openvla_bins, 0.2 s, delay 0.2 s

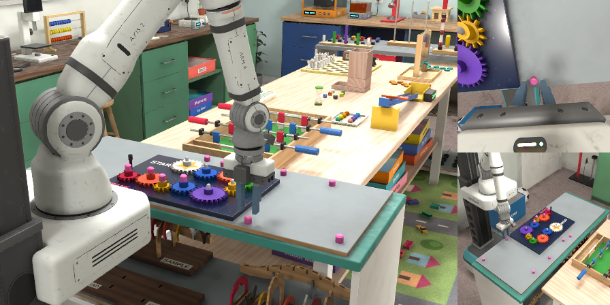R 46 127 1379, 0 94 34, 87 17 -46, 27. Base. Camera 637, 0 -94 -34

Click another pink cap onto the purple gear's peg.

128 137 132 128 128 128 63 128 128 128
